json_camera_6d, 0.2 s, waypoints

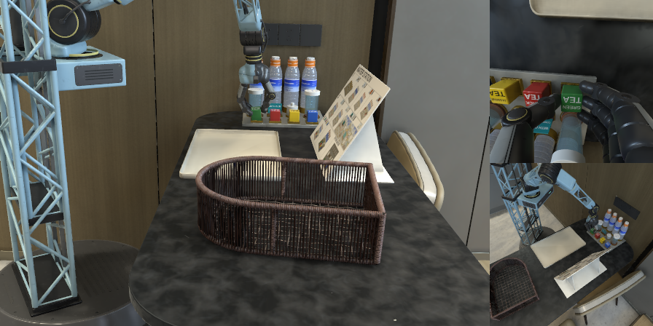R 42 -209 1980, 5 90 44, -100 4 3, 34, tips 0 -29 176, 30 22 177, 0 28 179, -30 23 177. Base. Camera 523, 2 -94 -33
{"arm": {"position": [0.042, -0.209, 1.980], "rotation": [-0.011, 0.444, -0.896, -0.999, 0.042, 0.032], "gripper": 0.034, "thumb": [0.000, -0.029, 0.176], "index": [0.030, 0.022, 0.177], "middle": [0.000, 0.028, 0.179], "ring": [-0.030, 0.023, 0.177]}, "base": [0.000, 0.000, 0.000]}

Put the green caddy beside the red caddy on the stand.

{"arm": {"position": [0.044, -0.206, 1.983], "rotation": [-0.014, 0.379, -0.925, -1.000, -0.012, 0.010], "gripper": 0.019, "thumb": [0.000, -0.024, 0.175], "index": [0.030, 0.022, 0.177], "middle": [0.000, 0.018, 0.176], "ring": [-0.030, 0.023, 0.177]}, "base": [0.000, 0.000, 0.000]}
